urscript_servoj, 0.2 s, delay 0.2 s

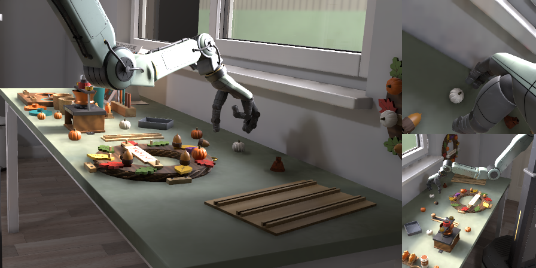R joints -69 29 75 -21 -74 35, 370 621 80, -1 0 -100, 82 57 -1, 77, tips 19 8 149, 31 104 150, 8 104 150, -13 48 80. Torso joints 647. Base. Camera 743 -936 380, -28 94 -20, 95 30 5
servoj([-1.2103, 0.5117, 1.3022, -0.3587, -1.2853, 0.6122])
rq_move(84)
set_thumb([0.019, 0.008, 0.149])
set_index([0.031, 0.104, 0.150])
set_middle([0.008, 0.104, 0.150])
set_ring([-0.013, 0.048, 0.080])
set_torso([0.647])
set_base([0.000, 0.000, 0.0000])

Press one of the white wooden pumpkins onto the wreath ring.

servoj([-1.1978, 0.5143, 1.2551, -0.3639, -1.2326, 0.6170])
rq_move(85)
set_base([0.000, 0.000, 0.0005])
